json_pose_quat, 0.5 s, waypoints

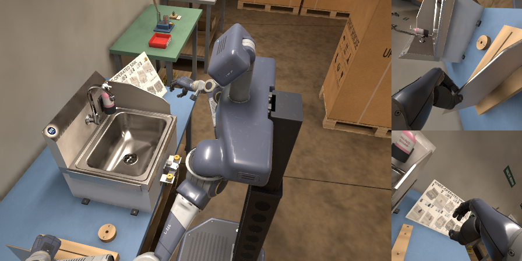R 377 -482 999, 53 -20 -82, 77 -28 57, 30, tips 15 24 124, 24 69 125, 7 69 125, -10 40 66, -21 39 59. L 587 424 933, 57 0 -82, 0 100 0, 0, tips 15 -36 124, 17 -49 125, 7 -44 73, -10 -40 65, -21 -39 59. Base. Camera 14 732 1927, 15 -71 -69, -98 -22 2
{"right": {"position": [0.377, -0.482, 0.999], "rotation": [0.246, 0.782, 0.546, 0.170], "gripper": 0.030, "thumb": [0.015, 0.024, 0.124], "index": [0.024, 0.069, 0.125], "middle": [0.007, 0.069, 0.125], "ring": [-0.010, 0.040, 0.066], "little": [-0.021, 0.039, 0.059]}, "left": {"position": [0.587, 0.424, 0.933], "rotation": [0.301, 0.000, 0.954, 0.002], "gripper": 0.000, "thumb": [0.015, -0.036, 0.124], "index": [0.017, -0.049, 0.125], "middle": [0.007, -0.044, 0.073], "ring": [-0.010, -0.040, 0.065], "little": [-0.021, -0.039, 0.059]}, "base": [0.000, 0.000, 0.000]}

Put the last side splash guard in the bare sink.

{"right": {"gripper": 0.031, "index": [0.024, 0.070, 0.125], "ring": [-0.010, 0.040, 0.065], "little": [-0.022, 0.039, 0.059]}, "left": {"position": [0.587, 0.424, 0.954], "rotation": [0.300, -0.003, 0.954, -0.002], "thumb": [0.020, -0.077, 0.103], "index": [0.025, -0.012, 0.101], "middle": [0.007, -0.044, 0.067], "ring": [-0.010, -0.040, 0.059], "little": [-0.020, -0.039, 0.055]}, "base": [-0.001, -0.001, 0.000]}
